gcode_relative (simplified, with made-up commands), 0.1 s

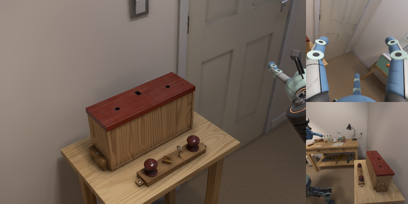R 243 -58 1210, 41 -90 -13, -91 -41 -3, 142, tips 0 -82 147, 71 41 147, -71 41 147. Base. Camera -11 774 1673, 56 -60 -58, -73 -68 -1

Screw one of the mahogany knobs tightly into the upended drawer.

M100 (base) 18.9 7.6 -1.0
